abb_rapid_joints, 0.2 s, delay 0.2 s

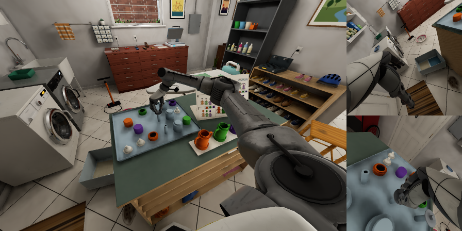R joints 72 49 -63 67 117 -74 -66, 729 -227 99, 0 0 -100, -4 100 0, 8, tips 16 35 134, 26 58 136, 7 60 136, -11 43 72. L joints -14 72 42 134 77 -89 28, 424 525 250, 0 0 -100, -100 0 0, 104, tips 9 10 133, 25 -112 135, 6 -113 135, -11 -113 131. Torso joints 730. Base. Head -27 40. Camera 129 -36 579, 68 -35 -64, -45 -89 0
T_ROB_R: MoveAbsJ [72.0,48.9,-62.5,66.8,116.8,-74.0,-66.1], vmax, fine, tool0;
T_ROB_R: g_MoveTo 8.1;
T_ROB_R: Set_thumb [15.9,34.7,134.4];
T_ROB_R: Set_index [25.7,58.1,135.6];
T_ROB_R: Set_middle [6.9,59.9,135.6];
T_ROB_R: Set_ring [-10.8,43.5,71.5];
T_ROB_L: MoveAbsJ [-13.9,72.1,41.7,134.1,77.3,-89.5,28.1], vmax, fine, tool0;
T_ROB_L: g_MoveTo 103.7;
T_ROB_L: Set_thumb [8.8,9.9,133.1];
T_ROB_L: Set_index [24.9,-112.5,134.8];
T_ROB_L: Set_middle [6.5,-112.6,135.3];
T_ROB_L: Set_ring [-11.4,-113.3,131.3];
Set_torso [730.5];
Set_base [0.0,0.0,0.0];
Set_head [-27.0,40.1];

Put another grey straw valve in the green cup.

T_ROB_R: MoveAbsJ [75.3,50.8,-63.1,68.1,118.7,-75.7,-64.1], vmax, fine, tool0;
T_ROB_R: g_MoveTo 0.0;
T_ROB_R: Set_thumb [18.1,54.9,127.2];
T_ROB_R: Set_index [23.7,50.3,131.6];
T_ROB_R: Set_middle [6.3,49.8,131.0];
T_ROB_R: Set_ring [-10.8,43.5,66.4];
T_ROB_L: MoveAbsJ [-14.1,71.9,42.1,134.2,77.4,-89.6,27.9], vmax, fine, tool0;
